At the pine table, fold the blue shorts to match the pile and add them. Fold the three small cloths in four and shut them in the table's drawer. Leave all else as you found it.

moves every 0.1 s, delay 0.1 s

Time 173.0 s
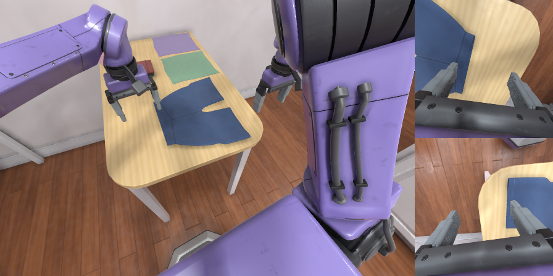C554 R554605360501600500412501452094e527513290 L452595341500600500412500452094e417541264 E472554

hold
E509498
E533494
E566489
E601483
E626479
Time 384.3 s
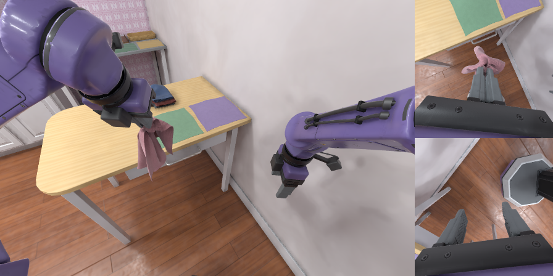C545 R556621318500600500492500400066e554511253 L467565325504588547600500492005e394557292 E505545

B500499576
B501499572
B501499568
R501500499 B501499564
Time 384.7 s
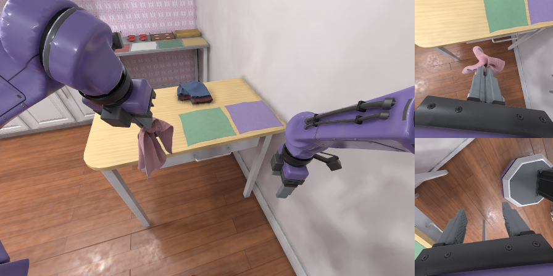C545 R556621318500600500492500400066e554511254 L467565325504588547600500492005e394557292 E505545

B501499560
B501499555
L501499500 B501499551
B500499546
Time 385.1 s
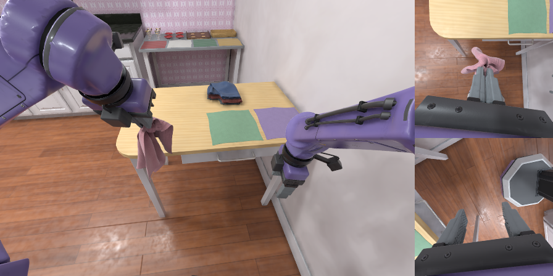C545 R556621318500600500492500400066e554511254 L467565325504588547600500492005e393557291 E505545

B501499540
L501500500 B501499535
B501499530
R501500500 B500499525
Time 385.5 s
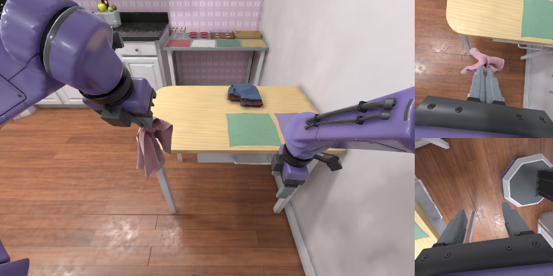C545 R556621318500600500492500400066e554511254 L467565325504588547600500492005e393557291 E505545

B500499519
B501499513
L501500500 B501499507
hold
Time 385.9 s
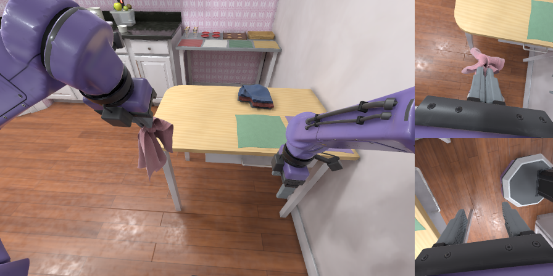C545 R556621318500600500492500400066e554511255 L467565325504588547600500492005e392557290 E505545

hold
hold
hold
B500500500
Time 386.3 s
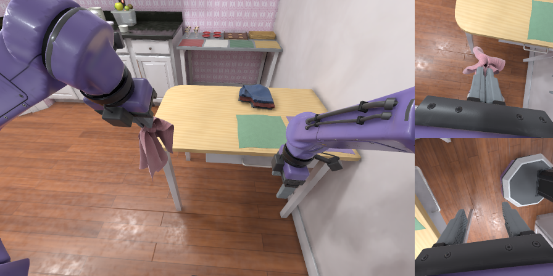C545 R556621318500600500492500400066e553511255 L467565325504588547600500492005e392557289 E505545

hold
hold
hold
hold
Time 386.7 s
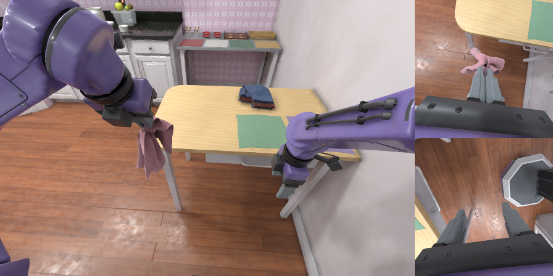C545 R556621318500600500492500400066e553511254 L467565325504588547600500492005e392557289 E505545

hold
hold
hold
hold
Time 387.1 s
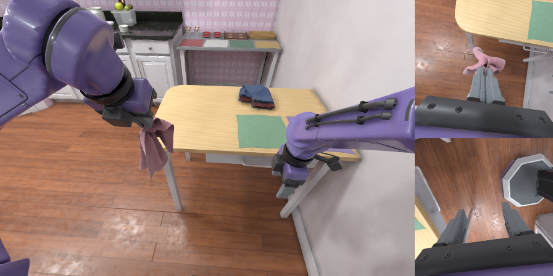C545 R556621318500600500492500400066e553511255 L467565325504588547600500492005e392557289 E505545

hold
hold
hold
hold
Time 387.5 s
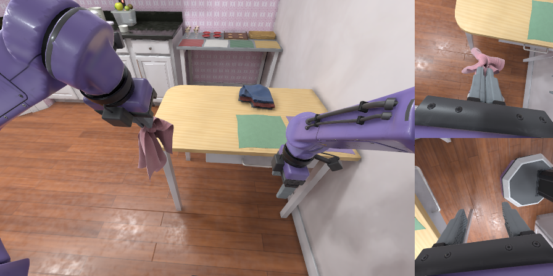C545 R556621318500600500492500400066e553511255 L467565325504588547600500492005e392557289 E505545

hold
hold
hold
hold
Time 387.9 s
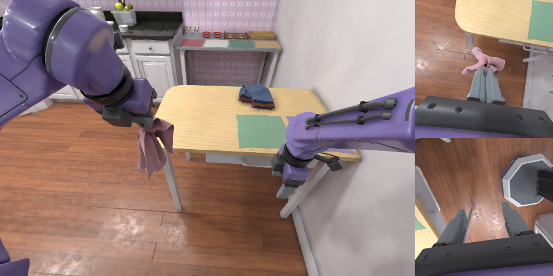C545 R556621318500600500492500400066e553511255 L467565325504588547600500492005e392557289 E505545

hold
hold
hold
hold
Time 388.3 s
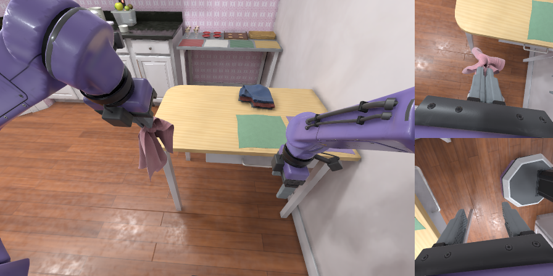C545 R556621318500600500492500400066e553511255 L467565325504588547600500492005e392557289 E505545

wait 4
R501506506504500500500
R502513513508500499495
R504523524515500499500
R505531532519500498492
R505536537523500498500
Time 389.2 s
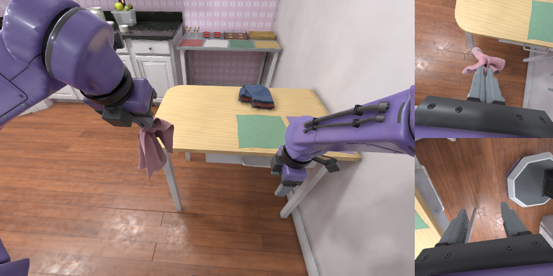C545 R557624321500600507492507401061e553511257 L467565325504588547600500492005e392557289 E505545

R506538539525500497496
R506538539525500497500
R506537539526500497497
R506537539526500497500
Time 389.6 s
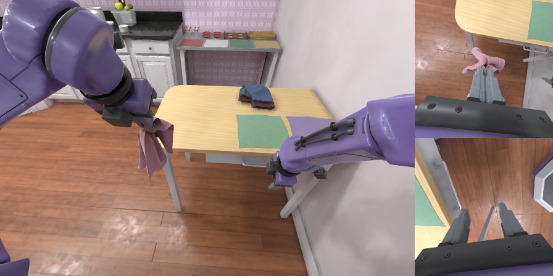C545 R558636333502595531492531405054e554516266 L467565325504588547600500492005e392557289 E505545

R506536539526499498496
R506536539526499498500
R506536539526500498497e512545545
R506536539526500497500e505552544
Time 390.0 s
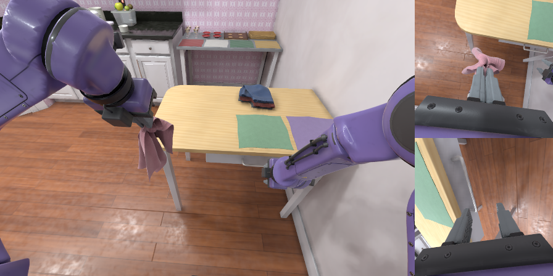C545 R560648345504583556494556417047e558526280 L467565325504588547600500492005e392557289 E505545

R506534537525500497500
R505529532522500498500
R503523524517500498500
R502514515511500499500
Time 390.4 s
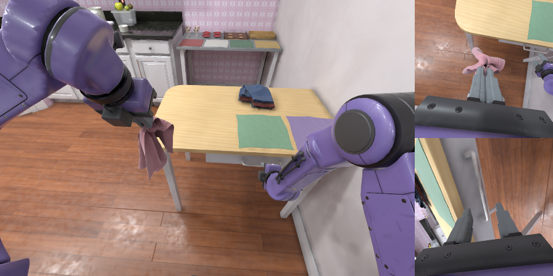C545 R561658357505565576496576435044e559542293 L467565325504588547600500492005e392557289 E505545

R501507507506500499497
R501502503503500500497
R500501500
hold
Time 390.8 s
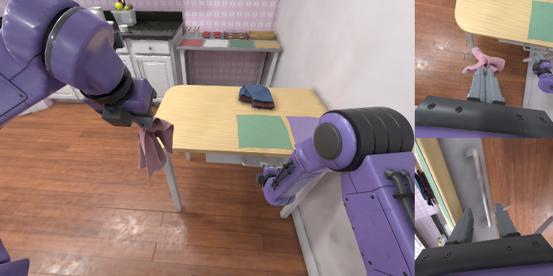C545 R562662361506558582496582443041e557549296 L467565325504588547600500492005e392557289 E505545

hold
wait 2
R500502503
R501505507500500500494
R501509512
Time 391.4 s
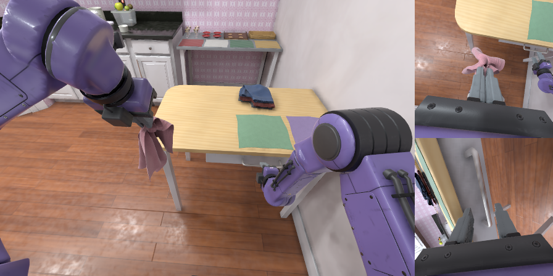C545 R561662361506557582496582443041e557549296 L467565325504588547600500492005e392557289 E505545

R502511516500500500497
R502513518
R502514519
R502514519
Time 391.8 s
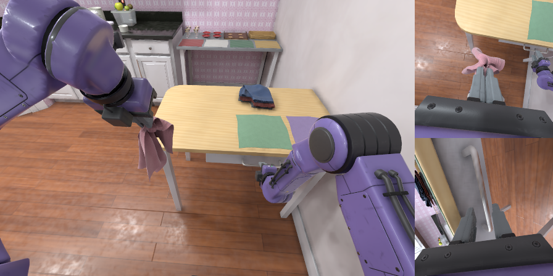C545 R562665366505557582496582443032e558553298 L467565325504588547600500492005e392557289 E505545

R502514519
R502511516
R501509512
R501505508
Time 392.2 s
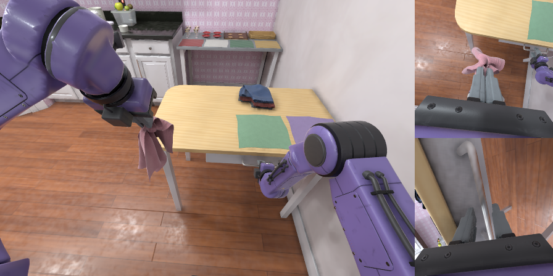C545 R562670372505557582496582443032e559559300 L467565325504588547600500492005e392557289 E505545

R500503504
hold
hold
hold
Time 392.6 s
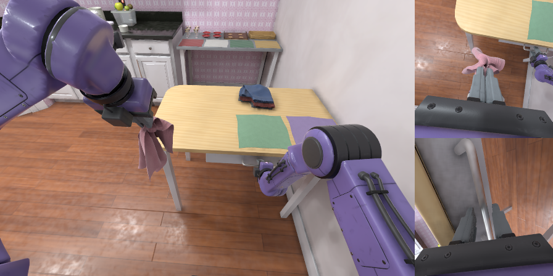C545 R562671374506557582496582443032e559561300 L467565325504588547600500492005e392557289 E505545

R500500500500500500468
hold
hold
R500498501500500500500
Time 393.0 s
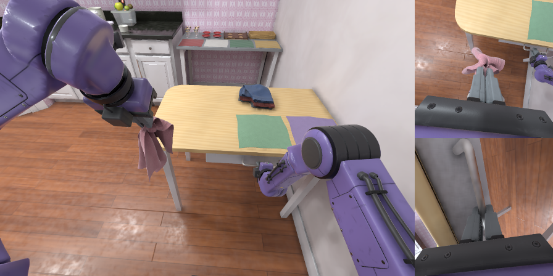C545 R562672373505558582497582443012e559561300 L467565325504588547600500492005e392557289 E505545

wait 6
R500498498
R500498494
R499498488e503495499
R499498482
